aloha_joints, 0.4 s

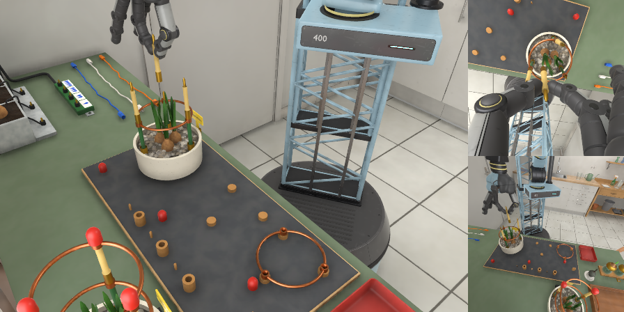R joints 9 20 -35 113 12 50 65, 506 -363 350, -1 -4 -100, -41 -91 4, 3, tips 0 -16 175, 30 99 175, 0 11 177, -30 100 174. Torso joints 563. Camera 1207 55 684, -74 -26 -62, -32 95 -1
[0.157, 0.351, -0.609, 1.964, 0.211, 0.877, 1.128, 0.02, 0.000, -0.016, 0.175, 0.030, 0.099, 0.175, 0.000, 0.011, 0.177, -0.030, 0.100, 0.174, 0.563]

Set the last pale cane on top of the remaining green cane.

[0.261, 0.341, -0.618, 2.046, 0.210, 0.810, 0.951, 0.00, 0.000, 0.001, 0.168, 0.030, 0.099, 0.175, 0.000, -0.016, 0.163, -0.030, 0.100, 0.175, 0.563]
